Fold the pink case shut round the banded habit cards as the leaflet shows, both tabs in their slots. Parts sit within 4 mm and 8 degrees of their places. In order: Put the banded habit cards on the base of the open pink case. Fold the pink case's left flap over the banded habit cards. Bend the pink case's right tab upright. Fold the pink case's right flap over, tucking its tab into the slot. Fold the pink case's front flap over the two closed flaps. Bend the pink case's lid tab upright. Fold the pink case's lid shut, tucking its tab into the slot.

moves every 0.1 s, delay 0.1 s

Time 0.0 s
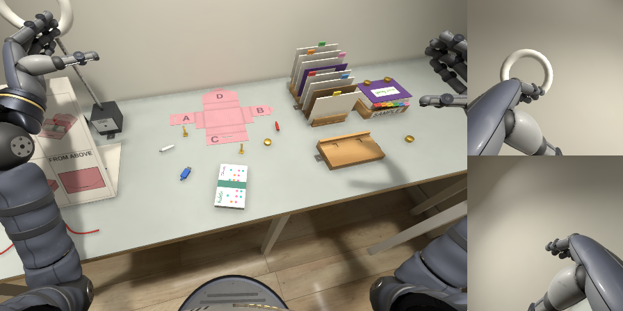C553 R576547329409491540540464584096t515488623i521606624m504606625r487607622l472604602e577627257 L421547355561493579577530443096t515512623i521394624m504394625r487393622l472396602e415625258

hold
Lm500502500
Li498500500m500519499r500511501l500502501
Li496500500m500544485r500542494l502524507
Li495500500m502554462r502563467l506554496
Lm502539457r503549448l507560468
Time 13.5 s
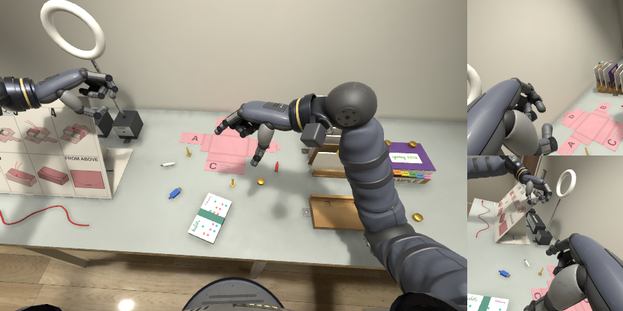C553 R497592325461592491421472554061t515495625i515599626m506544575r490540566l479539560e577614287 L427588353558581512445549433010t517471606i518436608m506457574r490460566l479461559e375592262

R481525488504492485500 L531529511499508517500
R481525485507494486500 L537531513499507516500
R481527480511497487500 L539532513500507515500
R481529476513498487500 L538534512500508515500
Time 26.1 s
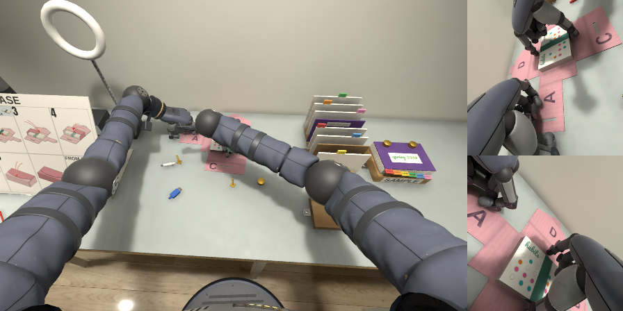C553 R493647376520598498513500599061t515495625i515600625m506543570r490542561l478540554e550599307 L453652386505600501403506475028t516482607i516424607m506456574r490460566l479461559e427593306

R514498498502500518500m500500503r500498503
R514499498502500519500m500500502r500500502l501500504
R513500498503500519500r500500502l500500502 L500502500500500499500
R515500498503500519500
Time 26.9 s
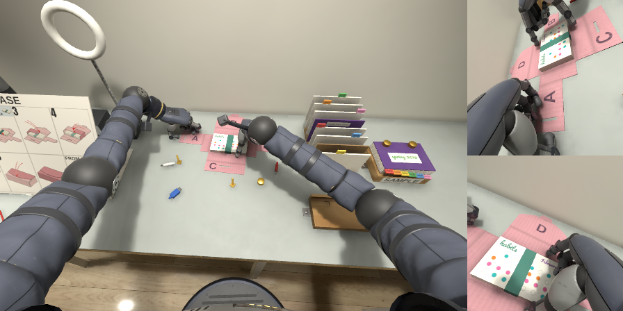C553 R503646374466594504513500599060t515496625i515599626m506543574r490540566l479539560e577609293 L453652386506600501403506475028t516483607i516424607m506456574r490460566l479461559e427593306

R502506500501500507500
R500506500 Lt500501499
R500505500
hold
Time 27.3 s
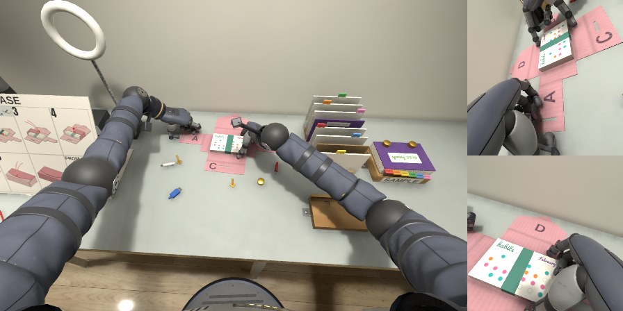C553 R503648375458591505513500599061t515495624i515599626m506543574r490540566l479539560e579610291 L453652387506600502403506475028t516482606i516424607m506456574r490460566l479461559e427593306

hold
L502502499
Ri500499500 L504502499
L504502499
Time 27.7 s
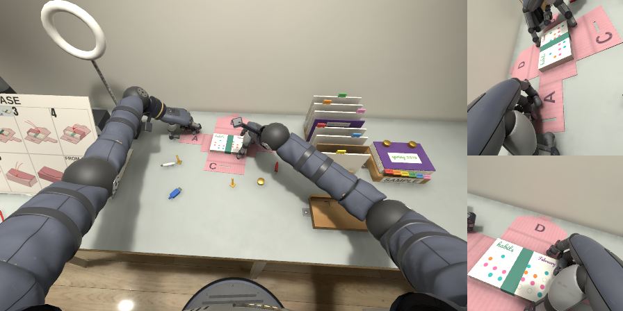C553 R503648374458591505513500599061t515495625i515599626m506543574r490540566l479539560e579610291 L453652386506600502403506475028t516483606i516424607m506456574r490460566l479461559e427594306

L504502499
Ri500499500 L504502499
L504501499
L504498500t502500500
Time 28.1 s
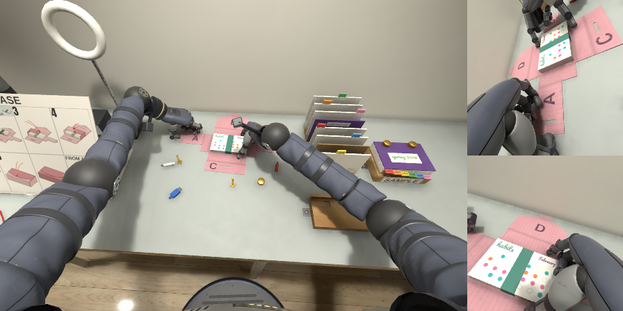C553 R504648374458591505513500599061t515495624i515599625m506543574r490540566l479539560e579610291 L454652386506600502403506475029t515484607i516424607m506456574r490460566l479461559e427594306

L504493500
Rt500501500 L505488500
L505485499t502498499
Rt500502500 L508482499
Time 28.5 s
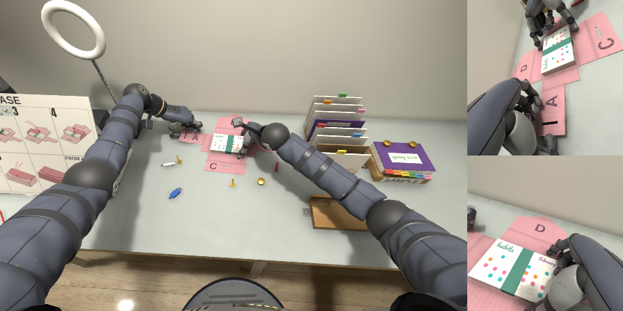C553 R504648374458591505513500599062t515494624i515599625m506543574r490540566l479539560e579610291 L455647386506600502403506475030t515484607i516424607m506456574r490460566l479461559e426595305

L510480498t503497498
Ri501499500 L515478498
Rt501503500 L519479497
L523481497
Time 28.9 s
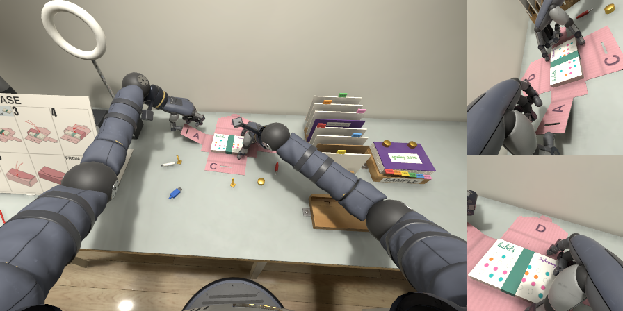C553 R504648374458591505513501599062t514494624i515598625m506543574r490540566l479539560e579610291 L459638386506600502403506475027t516482606i516424607m506456574r490460566l479461559e427595305

Ri500499500 L525485496
Rt501503501 L528489496
L529493496t501501500
Rt501504501 L530498495
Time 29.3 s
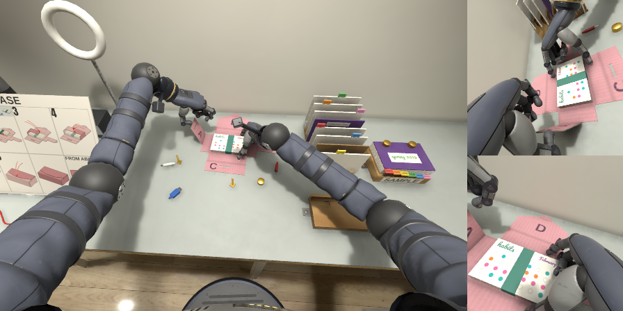C553 R503648374458591505513501599061t515494624i516598625m506543574r490540566l479539560e579610291 L470631384506600502403506475026t517481606i516424607m506456574r490460566l479461559e430596305

L528501496t500502500
Rt501504501i499499501 L518502497
R498504500 L506500499t499501500
hold
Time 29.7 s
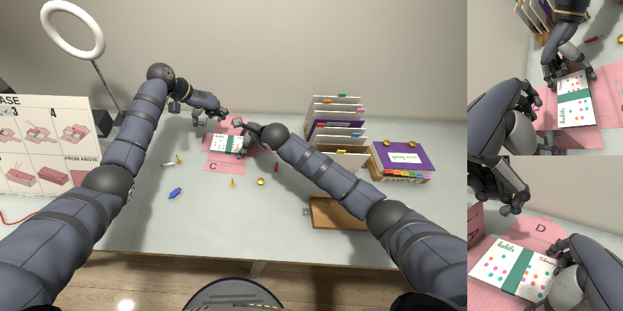C553 R503648374458591505513500599061t515495624i515598626m506543574r490540566l479539560e579610291 L478631383506600501403506475027t517482606i516424607m506456574r490460566l479461559e434598304

Ri499499500 Lt499501500
hold
hold
R500505500 L500501501
L500501502
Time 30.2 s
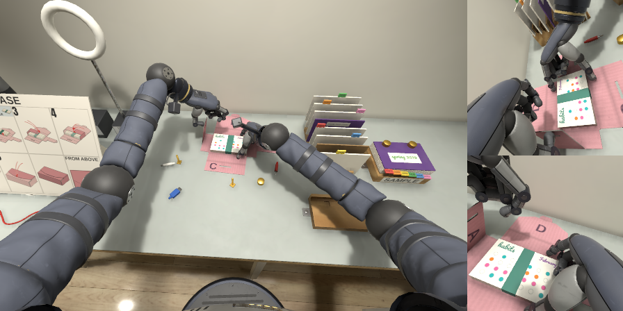C553 R503648374458591505513500599060t515495624i515598626m506543574r490540566l479539560e579610291 L478631383506600501403506475028t516482606i516424607m506456574r490460566l479461559e434598304

hold
hold
hold
Rt500504501 L492499500499493497500t500502501i500498500
L483499500499486495500
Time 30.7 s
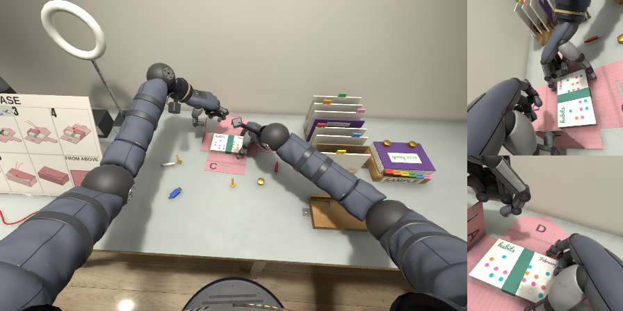C553 R503648374458591505513500599061t515495624i515598626m506543574r490540566l479539560e579610291 L478631383506600501404507474028t516483606i516424607m506456574r490460566l479461559e433599304

Ri500500499 L478500499498484494500e482516485
L479500500498484493500e478512486
Rt500504501 L480500501498483493500e476510485
L480501500498483493500e477510485
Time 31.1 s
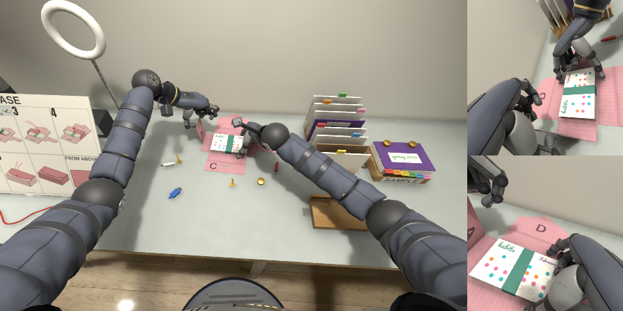C553 R503648374458591505513501599061t515495624i515598625m506543574r490540566l479539560e579610291 L469631383516599501414514452031t516484607i516422607m506456574r490460566l479461559e424604297

L480503500498484493500e482511484
Ri499500501 L479505501498484493500
Rt499504501 L479506502498483493500
L479507502498483494500
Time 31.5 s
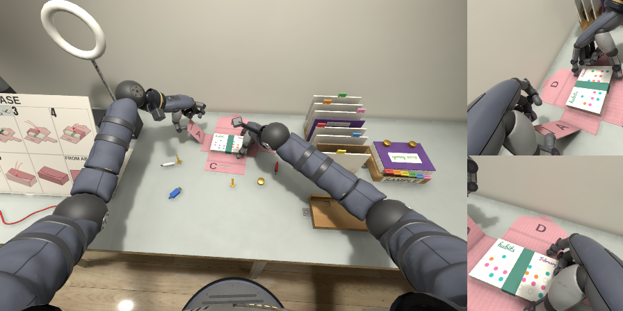C553 R503647374458591505513501599060t515496625i515598625m506543574r490540566l479539560e579610291 L461632383525597504430521432031t516484607i516422607m506456574r490460566l479461559e418609290

L481509501498484494500
Rt500502500i500499500 L484510500498484494500
Rt500505501i500495501m500500499r500500499l500500499 L487513500498483494500
Rt500510502i501489502m500500497r500500497l501500497 L489516500498483493500
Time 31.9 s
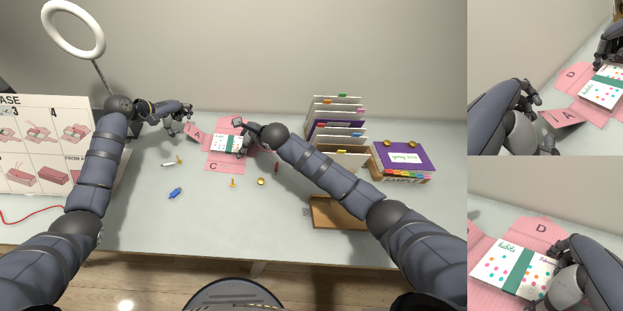C553 R503647374458591505513500599060t515495625i515598626m506543574r490540566l479539560e579610291 L453635383533594508451524416031t516484607i516422607m506456574r490460566l479461559e417614283

Rt500512502i501487502 L491520500498484493500
Ri500489501m500500497r500500497l501501497 L493521499499485493500
Rt499511501i499490501m500500497r500500497l501500497 L500517499500490492500
Rt499509501m500500497l500500498 L508512499501495489500
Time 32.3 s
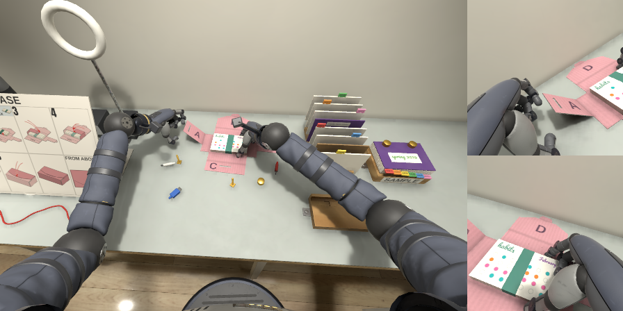C553 R503647375458590506513500599052t516500626i516591627m506544570r490540562l479540556e579610291 L450643383540590515475526407031t516484607i516422607m506456574r490460566l479461559e420620276

Rt499506500i500495500m500500497r500500497l500500498 L517509499503500487500
Rt499505500i500497500m500500497l500500498 L523507499504503488500e503503495
Rm500500497r500501497l500501498 L525507498501504490500e501500499
Rt498503500i499499500m500500497l500501498 L521507497496504492500
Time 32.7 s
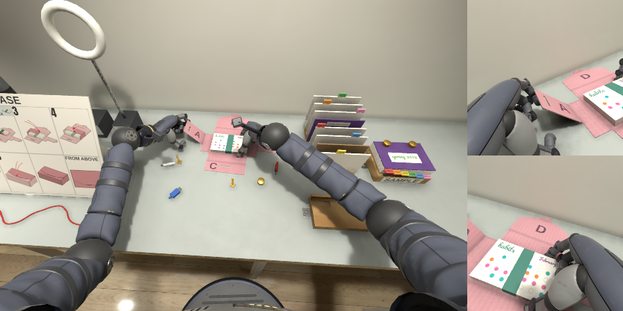C553 R503647375458590506513500599051t517500626i516590627m506544566r490540559l479539553e579610291 L458646382556581517479534408031t516484607i516422607m506456574r490460566l479461559e422621274

Rt498501500i499501500m500501498r500501499l500501499 L517507498490505495500
Rt499500500i500502500m500501501r500502500l500501501 L513508499486505498500
Rt499499499i500503499m500500503r500501502l500500502 L508507500485505501500
Rt499498499m500499504r500500503l501499503 L505506500486504503500
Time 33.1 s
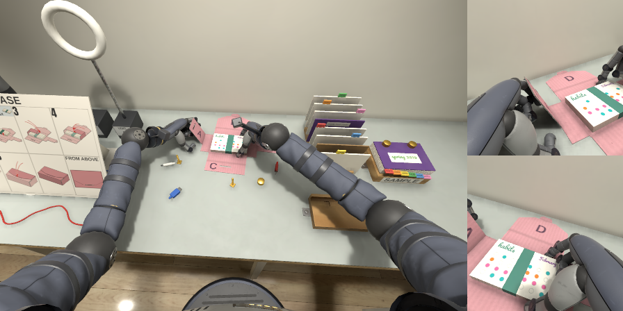C553 R503647375458590506513500599052t516500625i516591627m506544565r490542558l478541553e579610291 L466649380561579501475521405031t516484607i516422607m506456574r490460566l479461559e424618280

Rt499497499i499505499m500499504r500499503 L503504500488504504500
Rm500500503r500499503l500499502 L503504500489503504500
Ri499504500m500500503l500500502 L502503500492501503500
Rr500500502l500500502 L502501500
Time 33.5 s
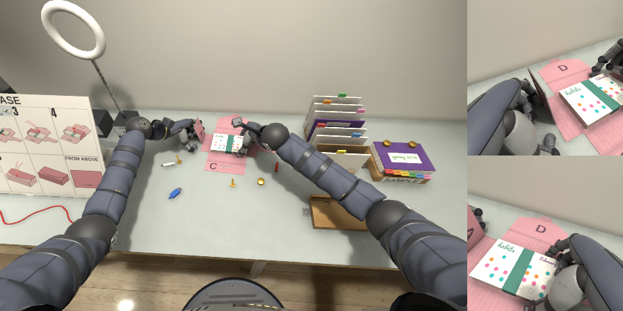C553 R503647375458590505513500599055t517499625i516595626m506544570r490540562l479540556e579610291 L467651380557581484470503405031t516484607i516422607m506456574r490460566l479461559e424614286

R500505499t498497500m500500502r500500502 L503499500504497499500
L504497500510493497500e497513481
Rl500500501 L505497499512493497500e493513478
Rm500500501 L506497499512494497500e496512480
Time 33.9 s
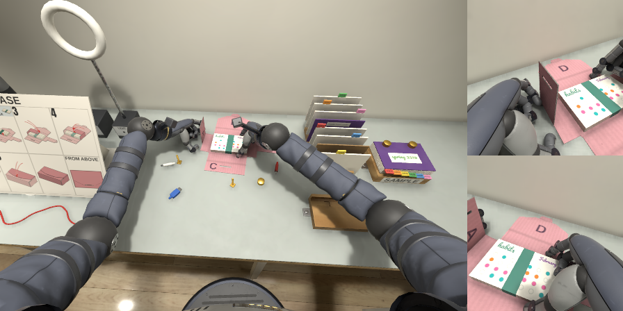C553 R503647375458590505513500599056t517498625i515596626m506544572r490540564l479540557e579610291 L468650380559580494476511403030t516484607i516422607m506456574r490460566l479461559e422618280

Rt499499500 L508498499512493498500
Rt499501500i500498500m500500499r500500499l501500499 L508497499511491500500t499502502i499497504
Rt499503500i500497500m500500497r500500498l501500498 L507496499511494500500i499496504
Rt499504500i500496500r500500497 L505495499511499499500t499502502i499496504
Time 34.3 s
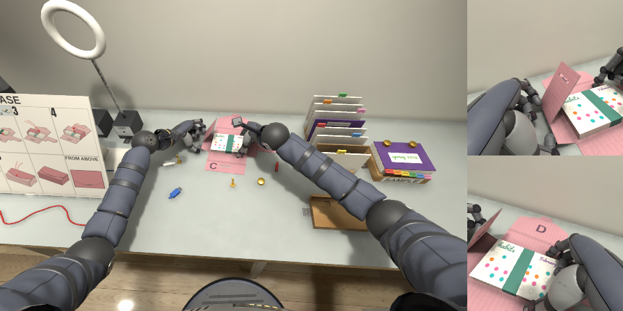C553 R503647375458591505513500599057t517498625i515596626m506544572r490540563l479540558e579610291 L471648380560579515487528405032t516485608i515421609m506456574r490460566l479461559e424623272

Rt498503500i499497500m500500497l500500498 L504496499511501499500i499498502
Rt498501500i499498500r499501498 L504495500511502500500t499503503i499497504
Ri499499500m500500499r499501500 L505495499510505501500
Rt499500500m500500501l500500501 L504495499509507502500t500503503
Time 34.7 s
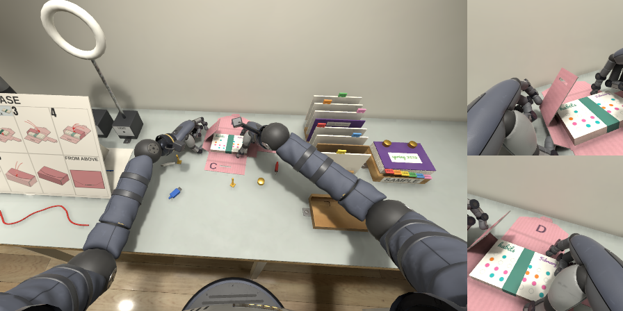C553 R503647375458590506513500599057t517498625i515596626m506544568r490541561l479540555e579610291 L473646380561575526485543411037t514488611i514416614m506456574r490460566l479461559e424624269

Ri500500501m500500502r500500502 L504495499508509502500
Rt498499500m500500502l500500502 L506495499506510502500t501501502i501501500
Ri500501500m500500502r500500502 L507497499503513503500i501502499
L508499500500516504500t502500500i501502498
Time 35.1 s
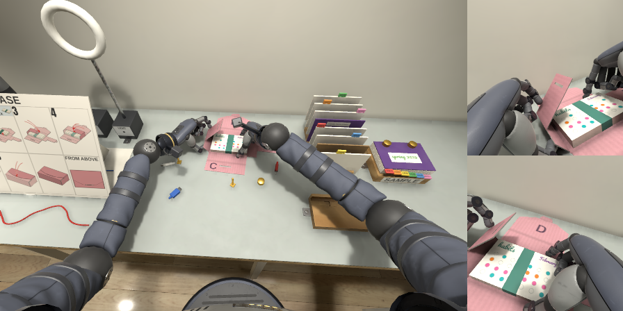C553 R503647375458590505513500599057t517498625i515596627m506543570r490541563l478540557e579610291 L475644379562574525472551419039t514490614i514416615m506456574r490460566l479461559e422622272

Rt498503501i499497500 L507500501499517505500t502499500
Rm500500499r500500499l501500499 L507501501499517506500t502499499
Rt499502500i500498500m500500498r500500498l501500498 L508503500498516508500t501498499
Rt499503500i500496500m500500497r500500498 L508506499496514511500
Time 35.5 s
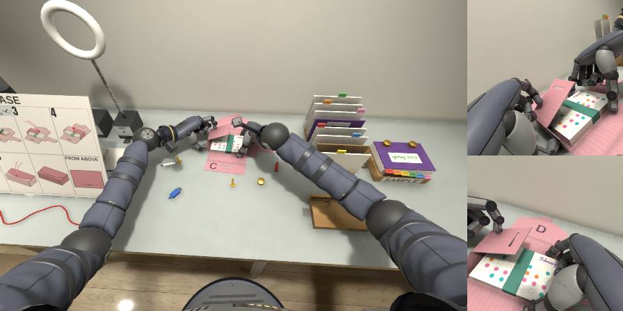C553 R503647375458590505513500599057t517498625i515596626m506544571r490541563l479540557e579610291 L478644379560580509448547429038t515490614i515418613m506456574r490460566l479461559e421616283

Rt499505501i500495501m500500497r500501497l500501498 L506508500493509512500t501499499
Rt499504501i500496501l500501498 L503509500491505511500
Rt498502500i499498500 L501506500494502507500t500500499
Rt498502500i500498500
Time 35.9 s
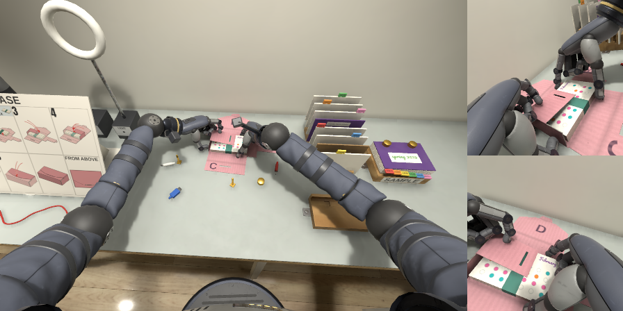C553 R503647375458590506513500599056t517499626i516595626m506544567r490542560l478541554e579610291 L480646378547588495433531432037t516488612i515417613m506456574r490460566l479461559e422610290

Rt498504500i500496500 L500505500t499500500
Rt498502500i500498500 Li499501501
R500504500t498500500i499500500m500500501r500500501l501500501
R501500500r500499502l501499502 Li499501502
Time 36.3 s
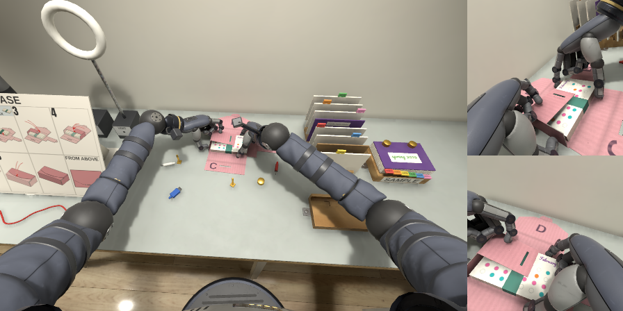C553 R503647375458591505513500599055t517499625i516595626m506544568r490542560l479541554e579610292 L480646378546588494433531432037t515488612i515417612m506456574r490460566l479461559e422610290

R502494499t498504500i499495500m500500502r500499502
R504490499500501498500t499508500i500490501 Li499501502
R506490500500501496500t500513500i501486500m500500499r500501498l500501499
R509495500499501492500t500511500i501487500m500500497r500500497l500500498
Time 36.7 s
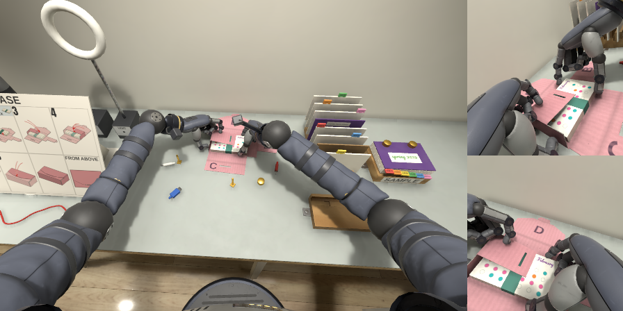C553 R505644374461592506514500599043t515507625i515587626m506544569r490541561l479540556e580609292 L480646378546588495433531433036t515488612i515418613m506456574r490460566l479461559e422610290

R511499499498500489500r500500497l500500498
R513501500498500487500t500507499i500493499m500500497r500501497l500501498
R515501502498500486500t500505499m500501498
R516502503497500486500t500506499i500496499m500501498l500501498
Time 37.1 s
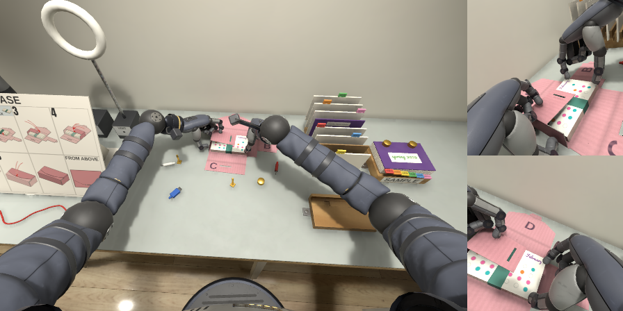C553 R511644374478597504514500599030t516515625i516576625m506544565r490542558l478541553e580607295 L480646378546588495433531433037t515488612i515417614m506456574r490460566l479461559e422610290

R517502504497500486500m500501498r500501499
R519504504498500486500i500498499
R519504505498500487500i500499499r499501499e501490508 Li500501500
R512506504t500487497i499510492m500499511r500497509l501498508
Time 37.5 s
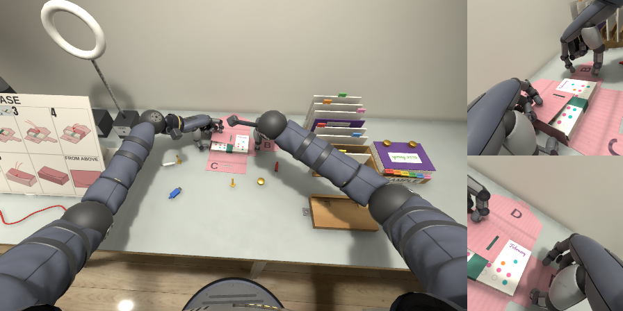C553 R520645375498600500514500599025t516519624i516574624m506545563r490543557l478541551e580603298 L480646378546588495433531433037t515488612i515417614m506456574r490460566l479461559e422610290

R504508502t499490493
R500511500500500499500t499492493i499508493
R499511500t500499494i500502497
R499509501t500503499i500497499
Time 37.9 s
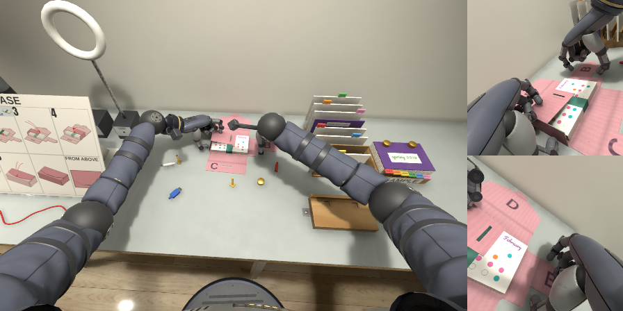C553 R521649375500600500514500599039t515509617i515583615m506544574r490540566l479539559e579604298 L480647378546588494433531432037t515488612i515417613m506456574r490460566l479461559e422610290

R500505501t500501498i500500499
Rt501501498i500501500
R500501501t500501498 L500501501500500500500
Rt500501498 Li499502501
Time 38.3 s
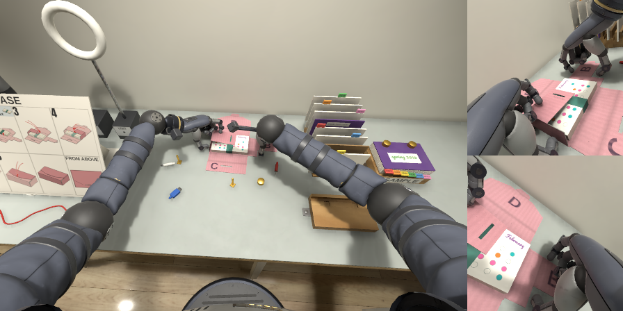C553 R521650375500600500514500599038t515510614i515583615m506544574r490540566l479539559e579604298 L480646378546588495433531433037t515488612i515418613m506456574r490460566l479461559e422610290

hold
Rt501500500
hold
Li500501500
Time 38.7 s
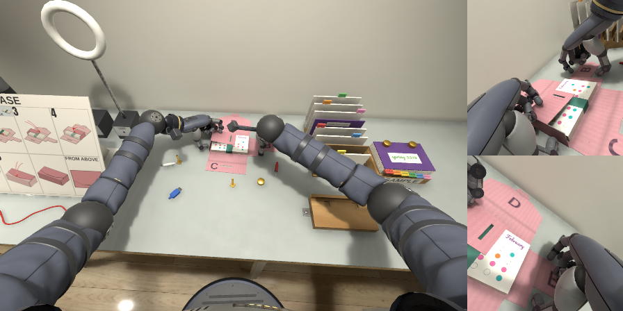C553 R521650375500600500514500599038t515511614i515583615m506544574r490540566l479539559e579604298 L480646378547588495433531433036t515488612i515418614m506456574r490460566l479461559e422610290

L499504500499499500500
R501501501 L499507499498499501500
R501502501 L499508498498499501500
R500503501i500499499
R500505501t499501500i500498500 Li500501501
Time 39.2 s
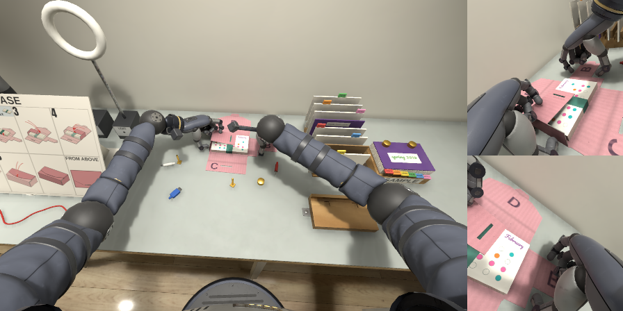C553 R521650376500600500514500599038t515511614i515583615m506544574r490540566l479539559e579604298 L480647378547588494434531432037t515488612i515417613m506456574r490460566l479461559e422611290

R500506501t500505500i501495500m500500499r500501499l500500499 Li500502501
Rt501509499i501491499m500500497r500500497l500500497
R501507500t501511498i501490498
R500507500m500500497r500500497l501500497 Li500503501
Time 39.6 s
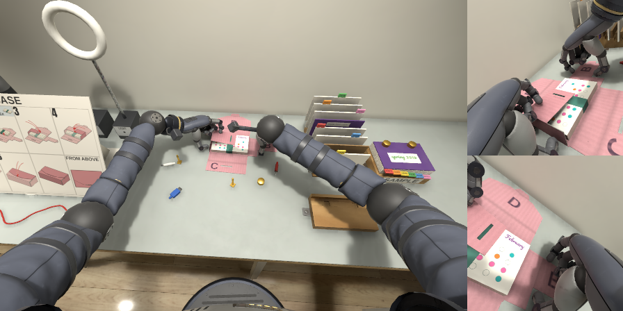C553 R521651376500600501514499599028t515518612i516577614m506544572r490540563l479539557e579604298 L480647378547588495434531432037t515488612i515417613m506456574r490460566l479461559e422611290

Rm500500497r500500497
R500505499i501495498m500500497r500500497l501501498
R500504499m500500497r500500497l500500498 Li499503501
Rt500505498m500500497l500500498
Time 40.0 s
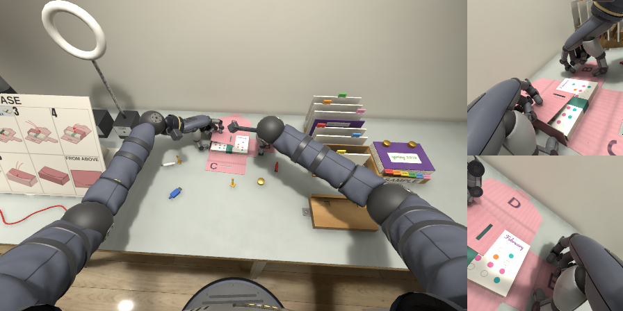C553 R521651376500600501514499599028t516518612i516577613m506544568r491540560l479540554e579604298 L480647378547588495434531432037t515488612i515417613m506456574r490460566l479461559e422611290

Ri501494498m500500497r500501497l500500498 Li499503501
R500503500
Rm500500497l500501499
Rm500501498r499501499l500501499
R498502498 L497506499498501501500
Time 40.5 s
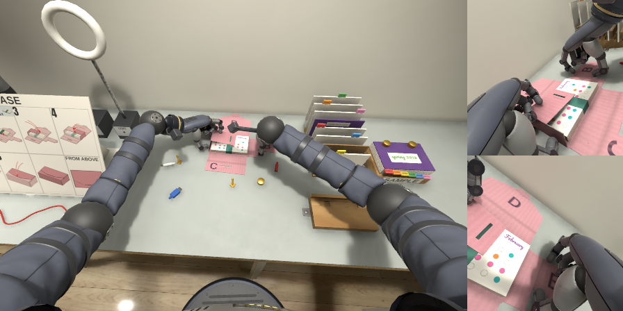C553 R521651376500600501514499599028t516517611i516577612m506544564r491541557l479540552e579604298 L480647378547588495434531432037t515488612i515417613m506456574r490460566l479461559e422611290

R494502496499502500500 L494505499498502501500
R490502494499504500500m500500499r500502499l500501499 L490505500498503501500i500504501
R485502491499505500500i501494498 L486506500499505501500
R483502489500505500500 L485506499499506501500
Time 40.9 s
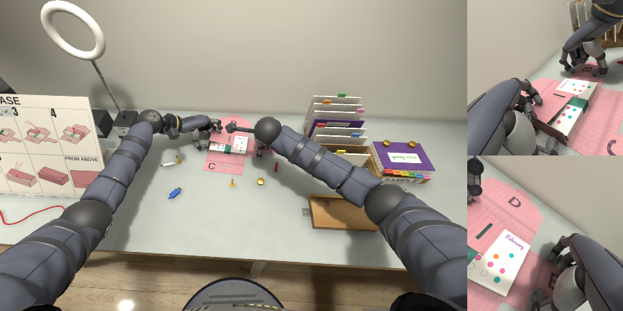C553 R518651374500600500519500598029t515517611i516577612m506545563r490542556l478542551e576606298 L477646378546588492431530435037t515488612i515417614m506456574r490460566l479461559e421609292

R483502489500506500500t500505498 L485506498499506501500
R484502489499506500500 L486506496499505501500
R485502488499505500500 L486506495499505501500i499505500
R485501487500503500500 L487506493498504501500
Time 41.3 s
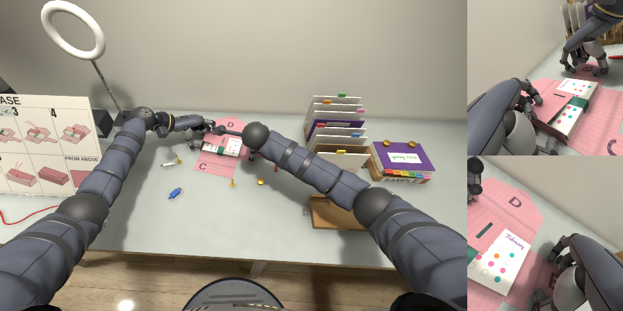C553 R512651369500600500527500596029t515517610i515577611m506545562r490543556l478542551e571608297 L472646377545588489425531441037t515488612i515417614m506456574r490460566l479461559e419607293

R485501487500502500500 L487506490498503501500i500505499
R486501487499502500500 L487506488499502501500i500505499
R487501487499502500500 L488506488499502501500
R489501488 L489505490499502501500
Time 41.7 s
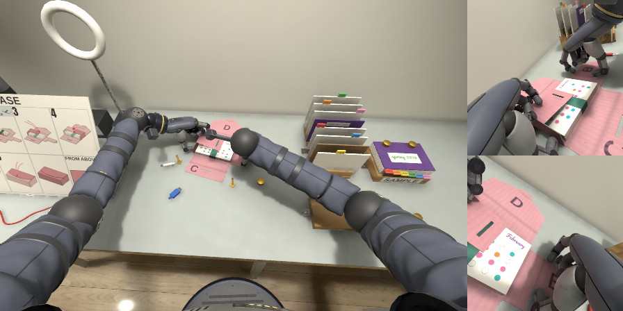C553 R507651364500600500531500595029t516517610i515577611m506545562r490543556l478542551e567610296 L467646373545588486423531444037t515488612i515418613m506456574r490460566l479461559e416608291

R492501490500501500500e497501499 L492505491
R496500494t499503499i500497499 L495506494i500504501
R498499499t500500501i500500501 L497507497
R499497501499499500500t499498503i500501503
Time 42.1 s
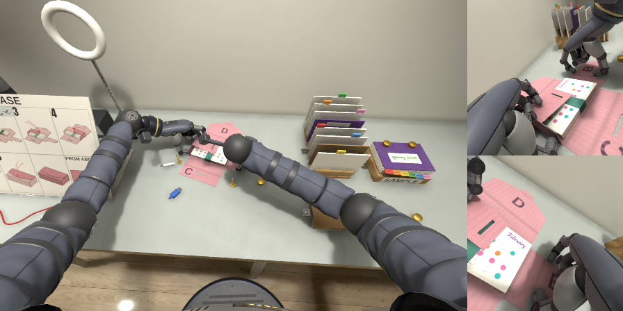C553 R504651360500600500533499594029t516518610i515578611m506545562r490543556l478542551e566611295 L464647370545588486422531446036t514488612i515418613m506456574r490460566l479461559e414608289

R500496502t499498504i500502504
R500493501t500497503i500503503m500499503r500499502l500499501
R500488501t500496502i500503501m500499507r500497503l501497503
R500489501t500496501i500503500m500499508r500498506l500499504
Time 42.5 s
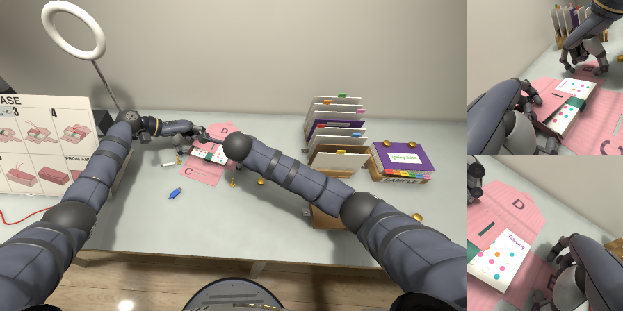C553 R504649360500600500532500595032t515515614i515580616m506544564r490542557l478541551e566610296 L464647370545588486422531446037t515488612i515418613m506456574r490460566l479461559e414608289

R500495501t500496500m500500506r500499504l500499503
Rm500500505l501499505
Ri500501500r500500502l501499504
Rl501500504 Li501504501
